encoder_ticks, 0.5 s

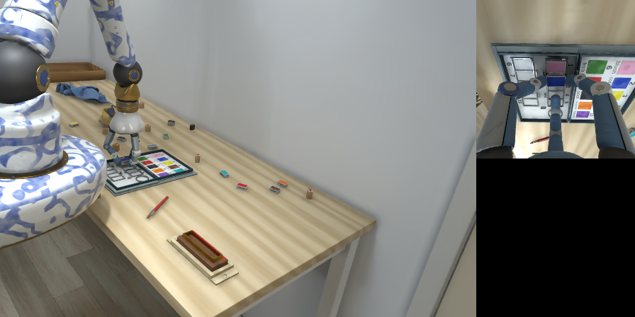R joints -45 38 -17 127 33 20 28, 367 173 32, -1 -1 -100, 88 -48 0, 32, tips 0 -24 146, 22 12 147, -20 12 145. Torso joints 573. Base. Camera -121 -761 517, 65 65 -40, 74 -67 12
1537,2475,1850,3498,2418,2273,2372,32,0,-24,146,22,12,147,-20,12,145,573,0,0,2048

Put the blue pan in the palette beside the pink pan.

1548,2485,1860,3495,2424,2263,2365,30,0,-22,146,21,11,147,-20,12,145,573,0,0,2048
